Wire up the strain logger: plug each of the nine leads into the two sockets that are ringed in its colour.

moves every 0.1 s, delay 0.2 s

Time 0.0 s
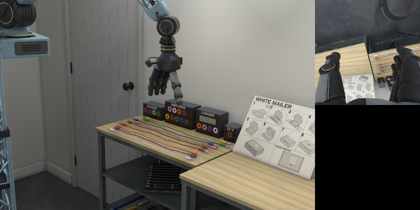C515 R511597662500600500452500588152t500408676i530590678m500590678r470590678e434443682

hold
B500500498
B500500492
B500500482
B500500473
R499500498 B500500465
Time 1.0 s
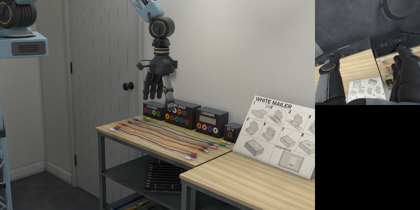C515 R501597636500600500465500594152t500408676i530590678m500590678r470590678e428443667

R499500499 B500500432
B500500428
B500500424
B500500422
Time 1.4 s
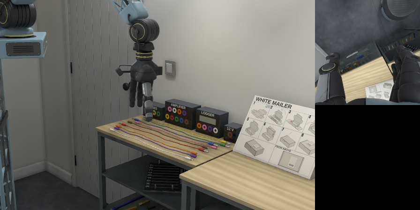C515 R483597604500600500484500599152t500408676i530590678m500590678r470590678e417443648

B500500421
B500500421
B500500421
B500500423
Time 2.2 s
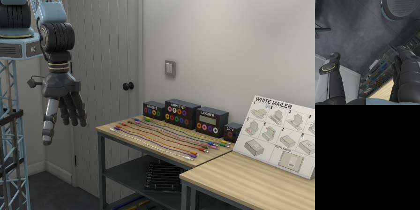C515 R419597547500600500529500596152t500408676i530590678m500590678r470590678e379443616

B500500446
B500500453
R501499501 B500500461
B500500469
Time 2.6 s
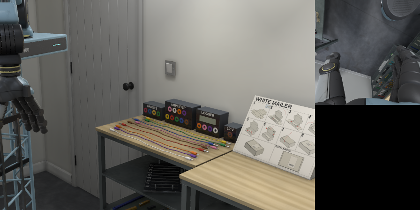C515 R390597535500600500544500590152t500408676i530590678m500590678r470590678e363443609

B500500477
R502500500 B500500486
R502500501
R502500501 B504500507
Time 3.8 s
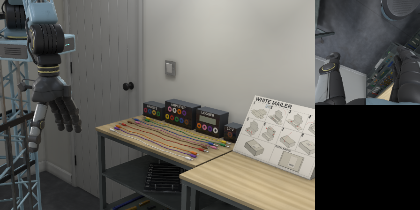C515 R436597540500600500529500596152t500408676i530590678m500590678r470590678e396443609

B536502568
B533502559
B528502551
B522501541
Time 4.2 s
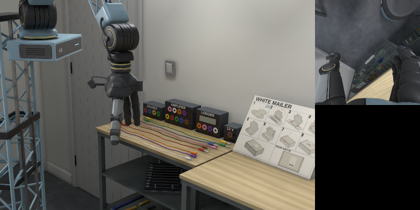C515 R482597558500600500510500600152t500408676i530590678m500590678r470590678e430443618

R498499500 B514501526
R497499499 B507501513
R496499498
hold
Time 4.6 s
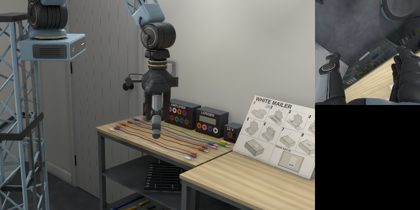C515 R501597569500600500501500600152t500408676i530590678m500590678r470590678e444443624

hold
hold
hold
hold
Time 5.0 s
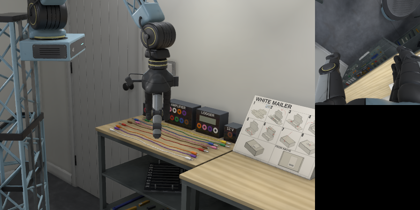C515 R500597569500600500501500600152t500408676i530590678m500590678r470590678e443443624

B500500500
Ri500504499r500504499
Ri500514494r500514494
Ri500522488r500522488
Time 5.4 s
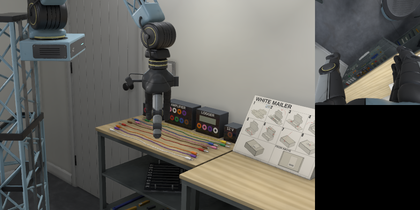C515 R500597569500600500501500600152t500408676i530591678m500590678r470591678e443443624

Ri500520488r500522487
Ri500516489r500516489
Ri500515489r500513490
Ri500511491r500506495
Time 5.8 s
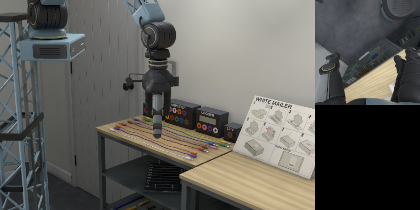C515 R500597569500600500501500600152t500407676i530614666m500590678r470616664e443443624

Rr500509492
Rt500501500r500505495
R500499508500499500500t500504500m500496500
R499499518500497500500t500507500m500493500
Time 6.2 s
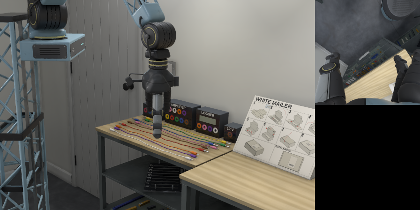C515 R500597569500600500501500600152t500408676i530624657m500590678r470622659e443443624

R498497534500495499500t500510500m500490500
R498496547500494499500t500511500m500490500
R497495557500492499500t500510499m500490499
R497495561500491499500t500508499m500490499
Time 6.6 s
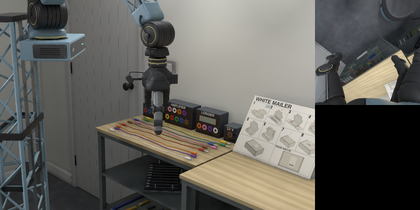C515 R500596582501600500495500600138t500418676i530625657m500579679r470619662e443438629

R497495563501491499500t500506500m500490500
R497496563501491499500t500506500m500489500
R497496562501491499500t500507500m500489500
R498496563501491499500t500508500m500488500e503483529
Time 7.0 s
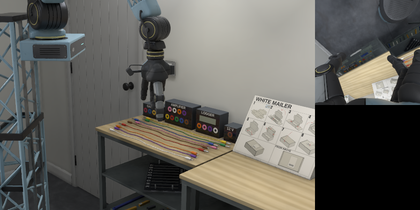C515 R499594608503600500482501598117t500426676i530625657m500567678r470619662e442428640

R497495562501491499500t500508500m500489500e503485530
R497495562501491500500t500508500m500488500
R497495562501491499500t500508500m500488497
R497496562501491499500t500509500m500488492
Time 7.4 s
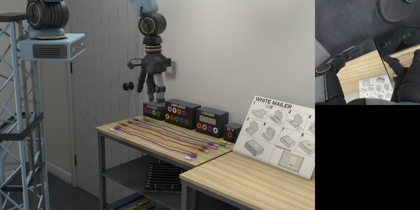C515 R498592635505600501469501595095t500435676i530625657m500553678r470619662e444421654

R497496563502491499500t500509500m500489487
R498496563502491499500t500510499m500490485
R497496562501491499500t500509500m500490490
R497496562501491499500t500509496m500490495
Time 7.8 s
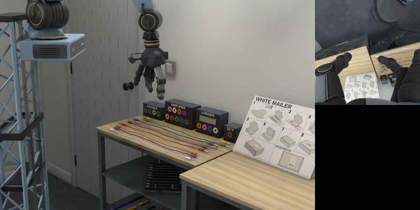C515 R497591661506600502456501590069t500444676i530625657m500537665r470619662e445417666

R497496563501491500500t500510491m500492498
R497496562501491500500t500511486m500497499e503494534
R497495562502491499500t500511485m500497500e502494534
R497496562502491499500t500510489e502496532
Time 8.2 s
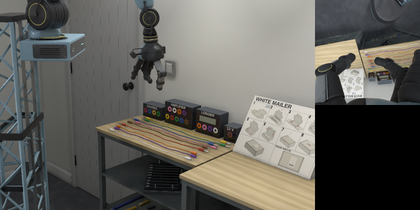C515 R496589688507600504445501583047t500457668i530625657m500527660r470619662e446414681

R498496562501491499500t500509494
R498496562501491499500t500507499
R497495562502491499500t500498504m500498500
R497496562502491499500t500496504m500500499r500505496
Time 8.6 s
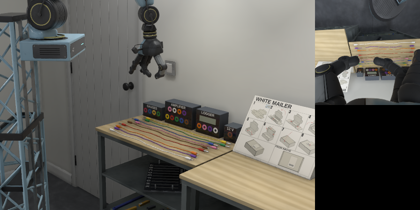C515 R496587715508600506434501576034t500469657i530625657m500526660r470619662e447412697

R497496561502491499500t500503500m500500499
R497496562502491500500m500501500
R498496562501491500500r500504496
R498496562501491499500
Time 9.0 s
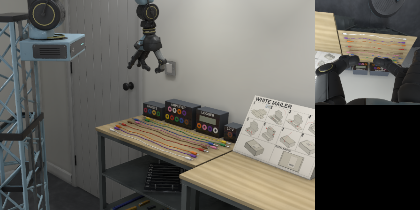C515 R494585741508599509425500566033t500469659i530625657m500525660r470622659e447412709

R497496562502491499500
R497496562502491499500r500504496e500505528
R498496562502491499500r500503497e501506529
R497496562502491499500e502507528
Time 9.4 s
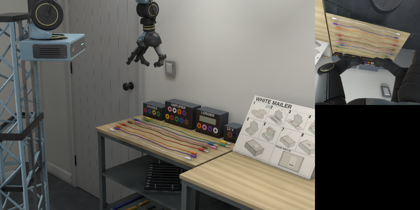C515 R494583768508599511417500556031t500472658i530625657m500526660r470621660e447414723

R498496562502491499500e503508526
R498496561502491500500e503510526
R497496559502491500500r500503497e504511525
R497496555502492499500
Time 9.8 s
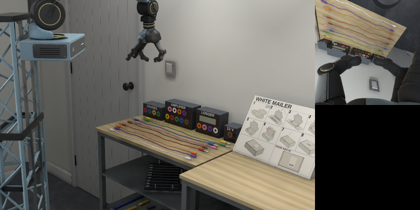C515 R493582794507599514410500544030t500472658i530625657m500526660r470621661e448417735

R498497543501493499500
R499498529501496500500r500503497
R500498515501498500500
R500499506r500503497
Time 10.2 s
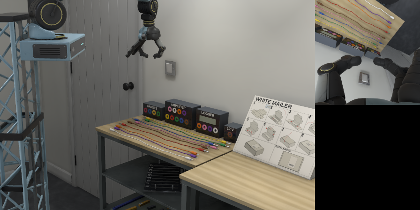C515 R492581813506599515406500535030t500472658i530625657m500526660r470619662e449421743

Rr500503497
Rr500503497
Rr500503497
hold
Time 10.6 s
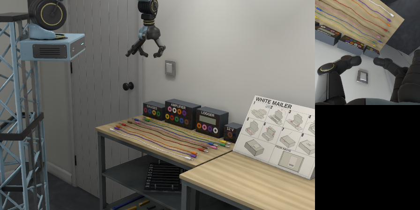C515 R492580815506599516406500535030t500472658i530625657m500526660r470617664e450421744

Rr500505496
hold
hold
R500501500r500505496
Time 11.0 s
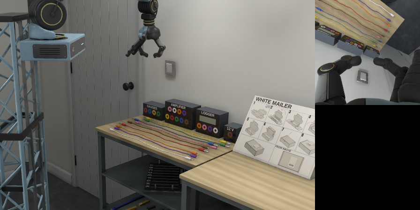C515 R492580815506599516406500535030t500472658i530625657m500526660r470618663e450421744

R500505500r500505496e500505499
R500510500e500511499
R500515499e500516499
R501518499e500518499
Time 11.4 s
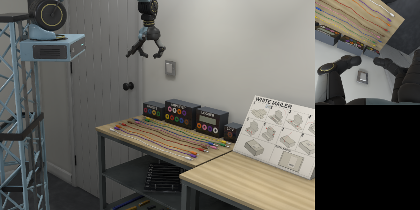C515 R492583815506599516406500535030t500472658i530625657m500526660r470623658e450424744

R500523500e501522501
R500527500e502524502
R500526500e501524502
R500524500e500523501
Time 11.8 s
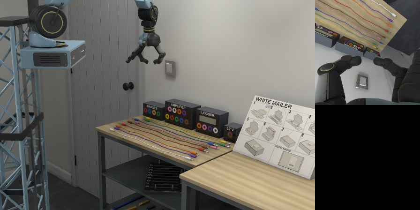C515 R492592815506599516406500535030t500472658i530625657m500526660r470625657e450433744

R500521499e500522499
R499521499e500521499
R500520500e499520499
R500521500e499521500
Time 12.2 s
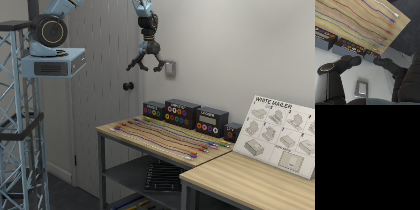C515 R492602815506599516406500535030t500472658i530625657m500526660r470625657e451443744

R500522500e500522500
R500522499e500522500
R500521500e500521499
R500521500e500521500
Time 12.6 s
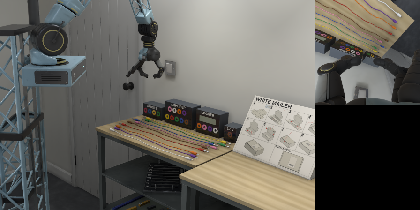C515 R492612815506599516406500535030t500472658i530625657m500526660r470625657e450452744

R500520500e500520500
R500521500e500520500
R500520499e499520499
R499521499e500521500
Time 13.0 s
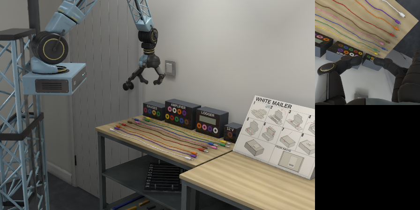C515 R492620815506599516406500535030t500472658i530625657m500526660r470625657e451461744

R500519500e500520499
R500521500e500521500
R500521500e500521500
R499521500e500521500
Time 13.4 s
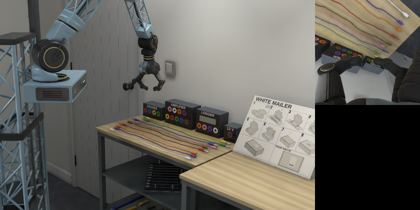C515 R492629815506599516406500535030t500472658i530625657m500526660r470625657e451470744

R500519500e499520499
R500520499e499521499
R500519499e499520499
R500516500e498518498
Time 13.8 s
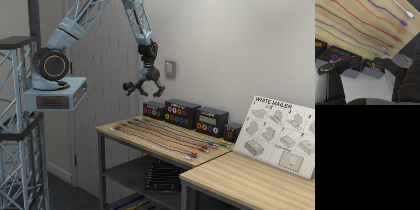C515 R492638815506599516406500535030t500472658i530625657m500526660r470625657e450479744

R500510500e498513498
R500505500e499507499
Re500502500
hold
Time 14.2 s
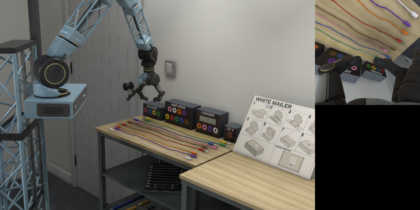C515 R492643815506599516406500535030t500472658i530625657m500526660r470625657e450484743

hold
R498504508499497501500t500499500m500501500
R497508517498494502500
R495515530497491503500
R493520538495488503500
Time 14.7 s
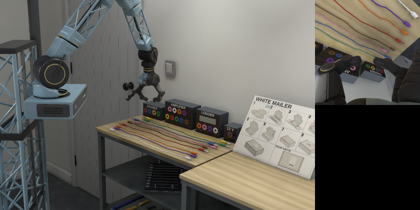C515 R491644819504599515405499531031t500472658i530625657m500526660r470625657e452486745

R491525544494486504500
R491528546494485504500
R493530542494486503500e512540540
R493528536495489502500
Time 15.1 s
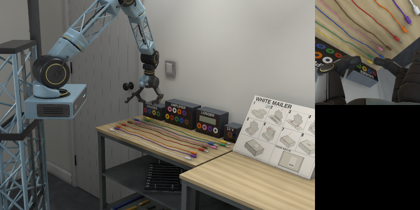C515 R488654836496600507401495512032t500471658i530625657m500527660r470625657e460501759

R494521526497493501500
R497514516499496500500
R499507507500498500500
R499502503
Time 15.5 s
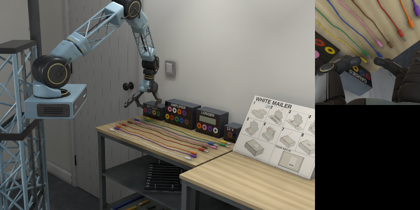C515 R486664848493600500400493500032t500471658i530625657m500527660r470625657e462513771

hold
hold
hold
hold
